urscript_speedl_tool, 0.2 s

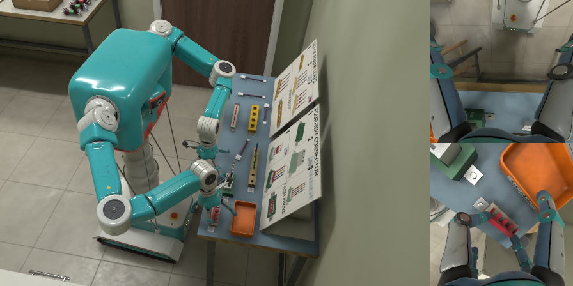R 28 1097 680, 17 98 -5, -17 -2 -99, 50, tips 0 -32 122, 76 0 121, 0 32 123, -76 0 121. L 4 1127 916, 1 100 -3, -59 3 81, 126, tips 0 105 99, 104 0 100, 0 -104 100, -104 0 100. Base. Camera 1136, 2 73 68, 100 -3 0

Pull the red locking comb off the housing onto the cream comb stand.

speedl(in_tool([-0.004, -0.002, 0.041, -0.01, 0.04, 0.01]), a=5) # right
rq_move(184) # right
set_thumb([0.000, 0.000, 0.000]) # right
set_index([0.000, 0.000, 0.000]) # right
set_middle([0.000, 0.000, 0.000]) # right
set_ring([0.000, 0.000, 0.000]) # right
speedl(in_tool([0.000, 0.000, 0.000, 0.00, 0.00, 0.00]), a=5) # left
rq_move(0) # left
set_thumb([0.000, 0.000, 0.000]) # left
set_index([0.000, 0.000, 0.000]) # left
set_middle([0.000, 0.000, 0.000]) # left
set_ring([0.000, 0.000, 0.000]) # left
set_base([0.000, 0.000, 0.00])
